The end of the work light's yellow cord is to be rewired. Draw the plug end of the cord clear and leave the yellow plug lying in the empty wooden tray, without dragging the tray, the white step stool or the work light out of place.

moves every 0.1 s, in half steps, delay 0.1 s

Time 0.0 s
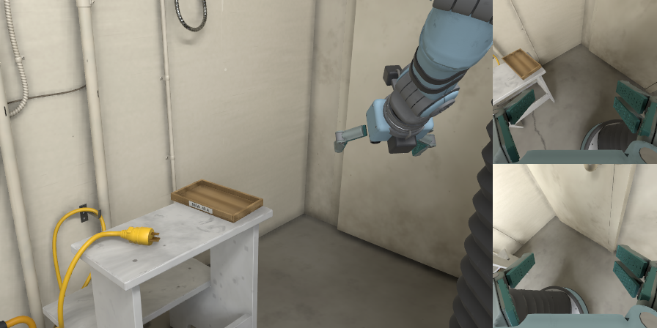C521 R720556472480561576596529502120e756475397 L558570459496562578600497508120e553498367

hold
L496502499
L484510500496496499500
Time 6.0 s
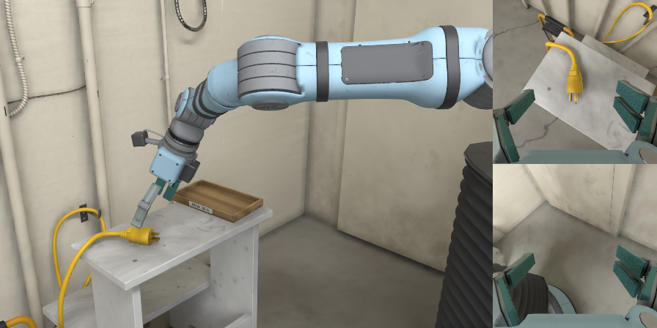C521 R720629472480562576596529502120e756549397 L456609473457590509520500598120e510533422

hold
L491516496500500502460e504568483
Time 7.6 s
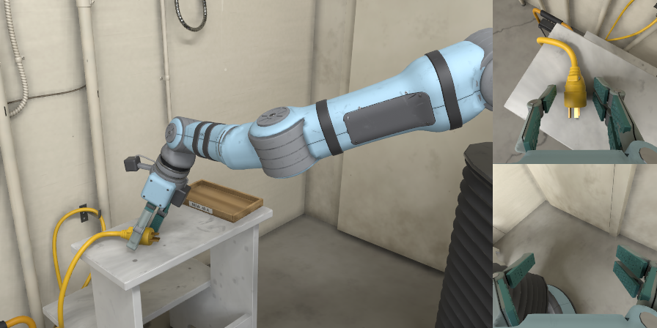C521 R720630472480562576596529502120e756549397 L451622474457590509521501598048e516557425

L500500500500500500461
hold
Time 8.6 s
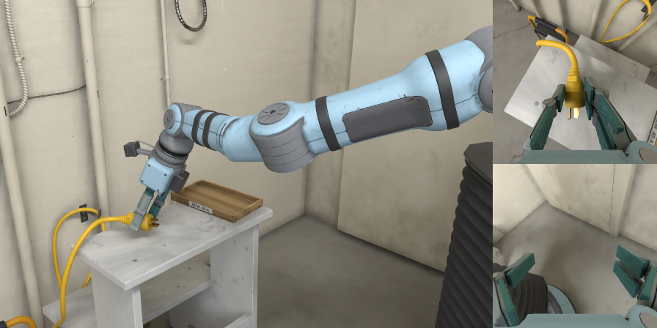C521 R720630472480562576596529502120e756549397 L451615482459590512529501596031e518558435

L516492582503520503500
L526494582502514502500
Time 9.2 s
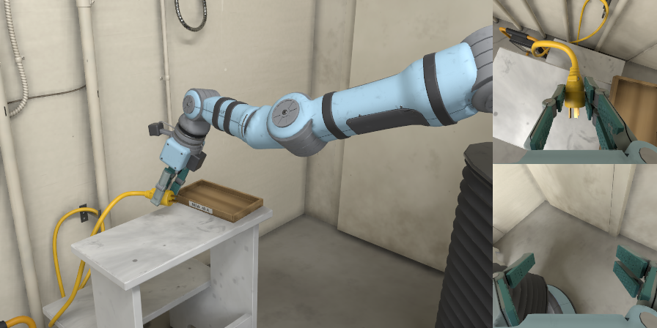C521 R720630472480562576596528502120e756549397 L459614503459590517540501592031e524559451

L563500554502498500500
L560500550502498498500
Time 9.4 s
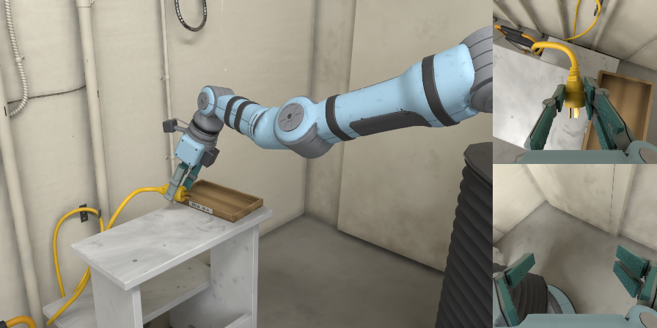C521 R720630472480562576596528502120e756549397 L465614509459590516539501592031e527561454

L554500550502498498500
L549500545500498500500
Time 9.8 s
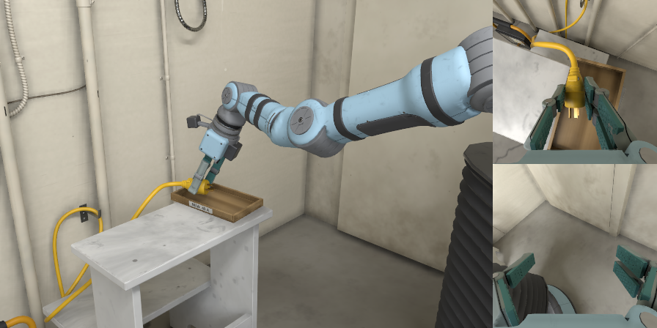C521 R720630472480562576596528502120e756549397 L478615520459590515536501593031e535563462

L524498523502500500500
L516496515
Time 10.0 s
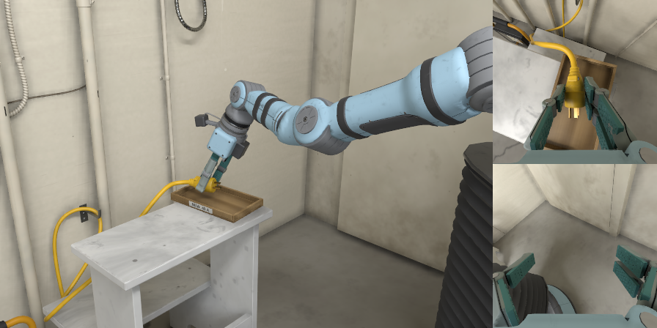C521 R720630472480562576596528502120e756549397 L481615523460590515536501593031e537563464

hold
hold
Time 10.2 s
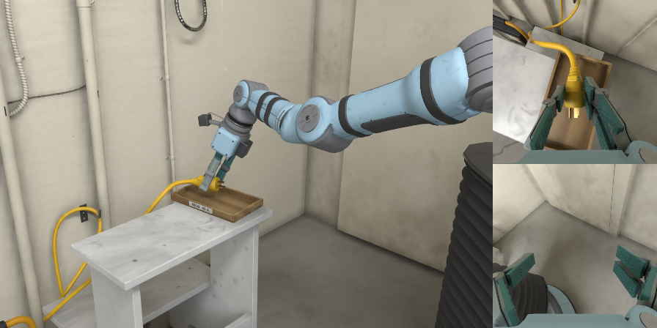C521 R720630472480562576596528502120e756549397 L482615524460590515536500593031e537562465

hold
L488504503505500511500
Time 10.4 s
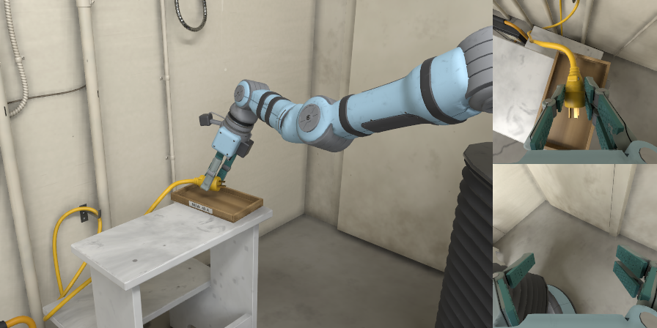C521 R720630472480562576596528502120e756549397 L482615524460590515536500593031e537562465

L475512506506500519500
L473518506506502519500
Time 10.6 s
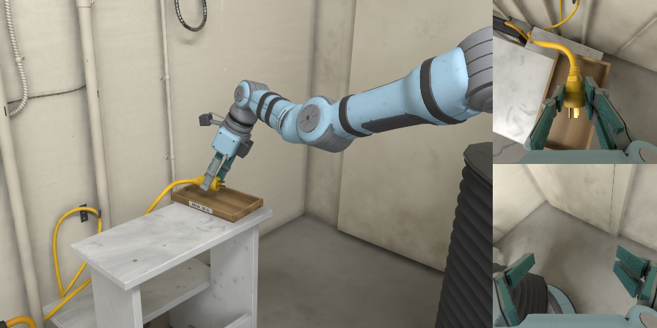C521 R720630472480562576596528502120e756549397 L480616525456588516535500594031e538563465

L477520505505502513500
L484520503
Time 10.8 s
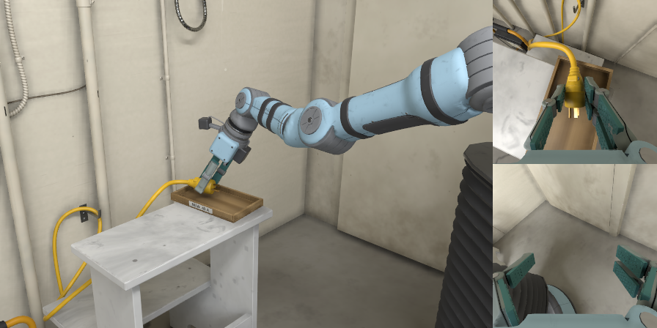C521 R720630472480562576596529502120e756549397 L478618525451586518536501593031e538563465

L494514501
L498508498
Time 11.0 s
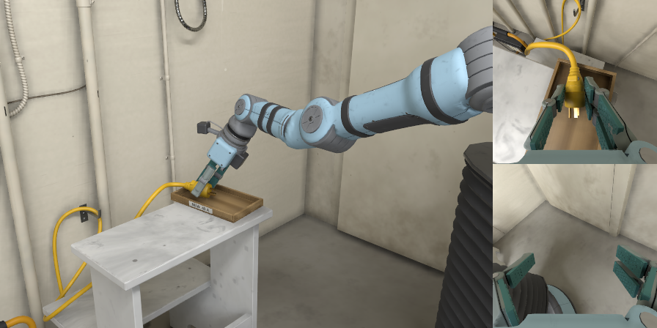C521 R720630472480562576596529502120e756549397 L476620526450585518535500594031e539563466

R500500500
hold
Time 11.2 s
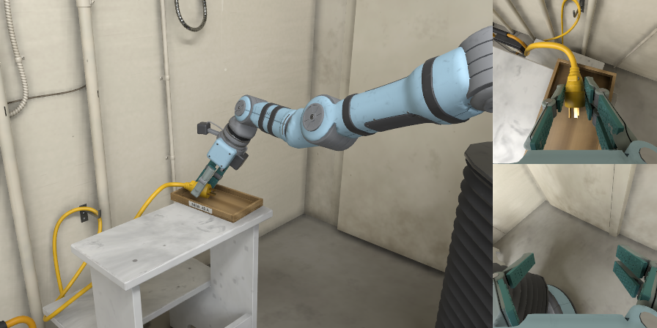C521 R721630472480561576596529502120e756549397 L476620526450584519536500593031e539562466

hold
L498510498500500500516
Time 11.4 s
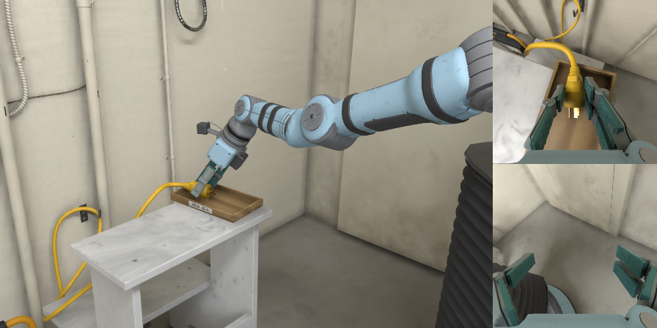C521 R721630472480561576596529502120e756549397 L476620526450585519535500593031e539562466

hold
hold
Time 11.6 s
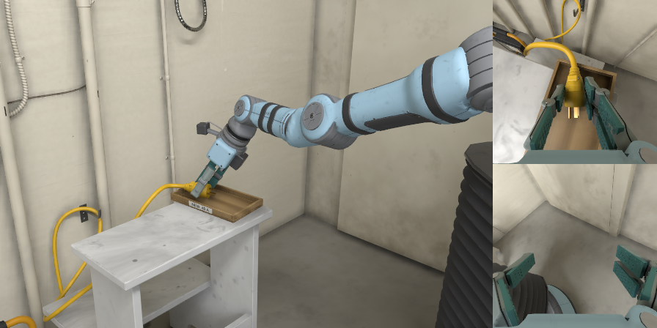C521 R721630472480561576596529502120e756549397 L476620526450585519535500594041e539562466

hold
L503494497500500502500
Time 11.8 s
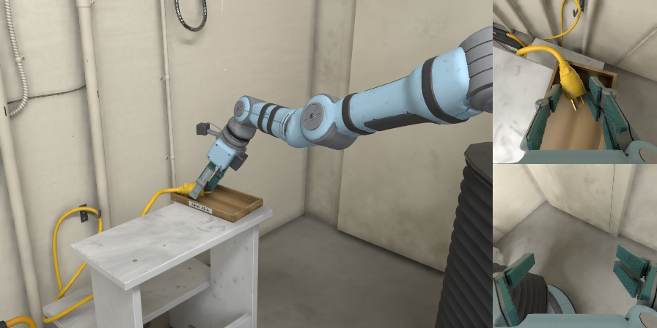C521 R721630472480561576596529502120e756549397 L476620526450585519535500593046e539562466

L513470495501500504500
L523448491501500506500
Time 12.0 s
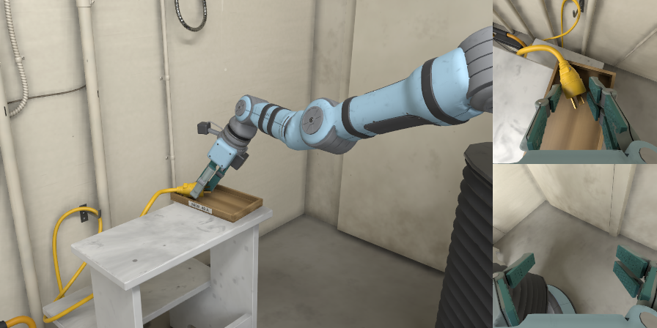C521 R721630472480562576596529502120e756549397 L477619526449584519535500594046e539564465

L531434485502500508500
L537428482502500510500
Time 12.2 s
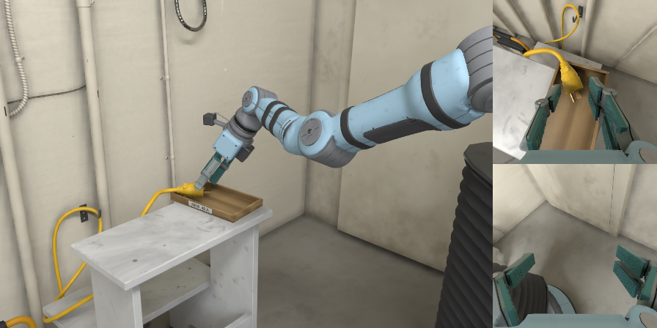C521 R721630472480562576596529502120e756549397 L481610525446582521536500593047e537570458

L541430483502500510500
L537440484502500510500
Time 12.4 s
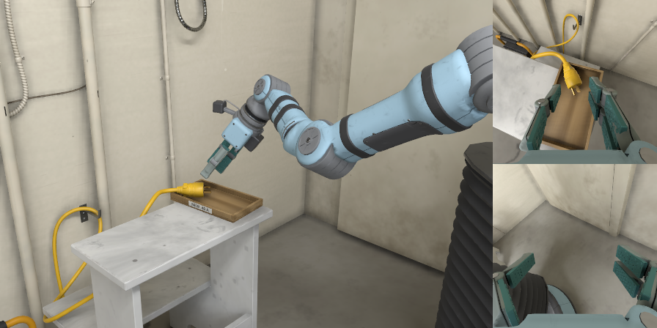C521 R720630472480562576596529502120e756549397 L486603523443579522536500593047e536572455

L530452485502500510500
L518470490501498506500
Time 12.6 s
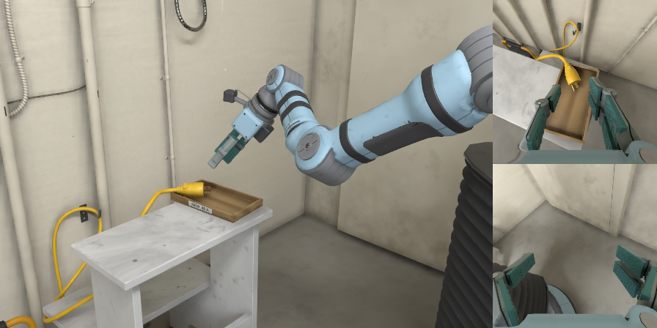C521 R721630472480562576596529502120e756549397 L489597521440577523536500593047e536573453

hold
L500498498498500500500
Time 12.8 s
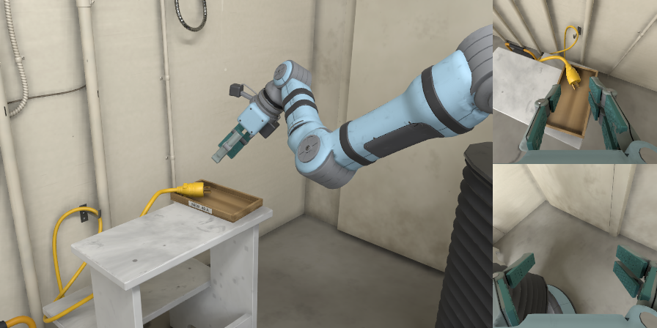C521 R721630472480561576596529502120e756549397 L490596521439576523535500594047e536574453

hold
L500500500
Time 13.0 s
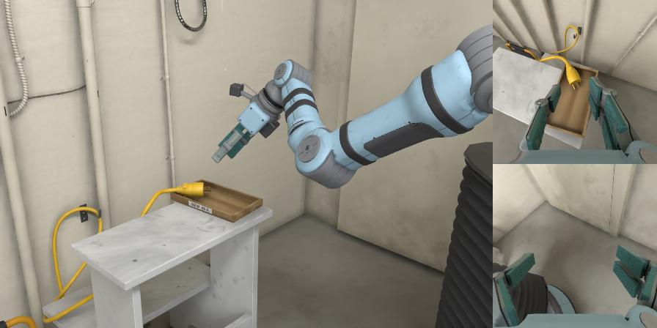C521 R720630472480562576596529502120e756549397 L490596521439576523536500593047e536574453

hold
hold
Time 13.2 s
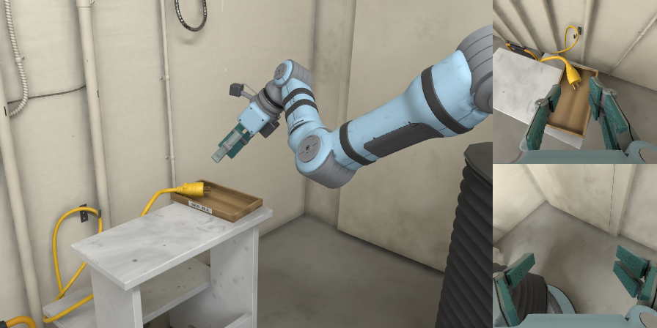C521 R721630472480562576596529502120e756549397 L490596521439576523536501593047e536574453

hold
hold
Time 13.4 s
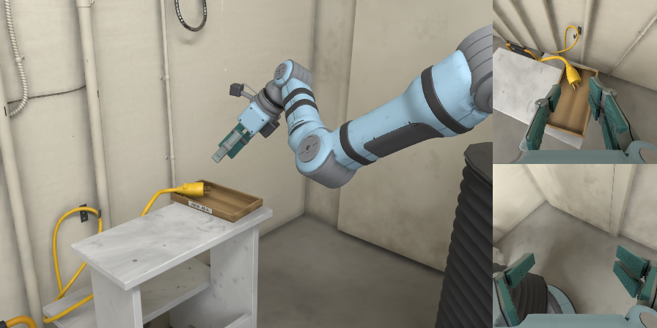C521 R720630472480562576596529502120e756549397 L490596521439576523536501593047e536574453

hold
hold
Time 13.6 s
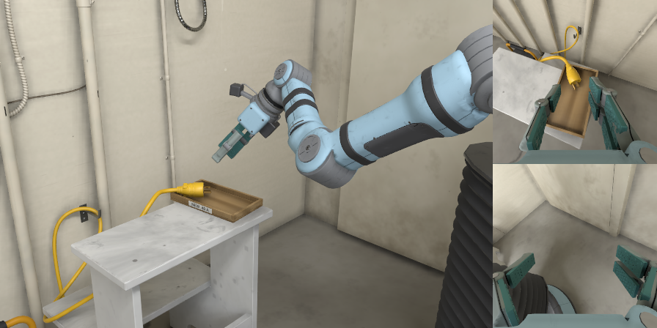C521 R720630472480562576596529502120e756549397 L490596521439576523536501593047e536574453

hold
hold
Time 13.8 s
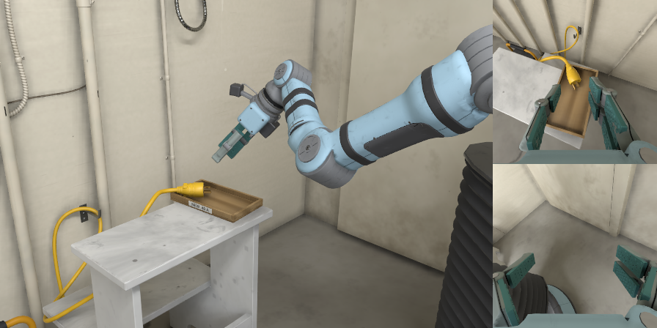C521 R721630472480562576596529502120e756549397 L490596521439576523536501593047e536574453

hold
hold
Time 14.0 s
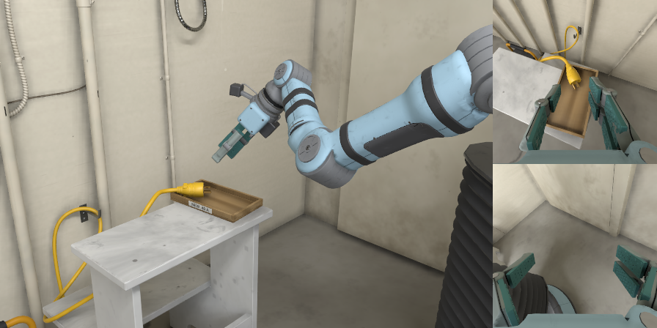C521 R720630472480562576596529502120e756549397 L490596521439576523536501593047e536574453

done
